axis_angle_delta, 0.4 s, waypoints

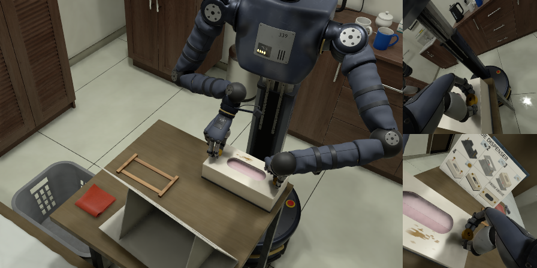R 330 -73 876, 1 0 -100, 99 -15 1, 24, tips 14 27 125, 23 66 125, 6 65 125, -10 42 56, -22 42 51. L 358 161 875, 0 0 -100, 95 32 0, 23, tips 15 -28 124, 24 -65 124, 7 -67 125, -10 -43 56, -22 -41 51. Base. Camera 1347 292 1974, -67 -29 -69, -44 90 5

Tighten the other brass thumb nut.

right position: 0.0 0.0 0.0; rotation: 0.00 0.00 1.00 55.1; gripper: 2.9; thumb: 0.0 -0.2 -0.1; index: 0.0 0.3 0.0; middle: 0.0 0.2 0.0; ring: -0.1 0.0 0.0; little: 0.1 -0.1 0.0
left position: 0.1 -0.1 0.0; rotation: 0.00 0.00 1.00 54.6; gripper: 2.9; thumb: 0.0 0.3 0.0; index: 0.0 -0.3 0.0; middle: 0.0 -0.3 0.0; ring: 0.0 0.1 0.0; little: 0.1 0.1 0.0
base: 0.0 0.0 0.0
